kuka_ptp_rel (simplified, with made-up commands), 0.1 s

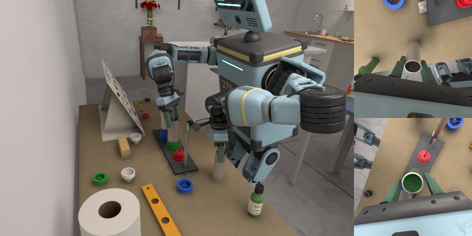R joints 105 14 -94 93 -74 75 -53, 398 42 1035, -20 24 -95, 77 64 0, 61. L joints 123 62 -121 136 94 -81 44, 290 276 999, -14 7 -99, -43 -90 0, 40. Torso joints 498. Base. Camera 706 910 1513, -31 -84 -45, -94 33 4

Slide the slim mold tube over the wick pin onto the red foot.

R: PTP_REL {A1 0.51, A2 0.03, A3 0.42, A4 0.03, A5 0.47, A6 0.50, A7 0.11}
L: PTP_REL {A1 0.70, A2 0.19, A3 0.53, A4 0.13, A5 0.97, A6 -0.68, A7 -0.15}
L: GRIP(34.2)
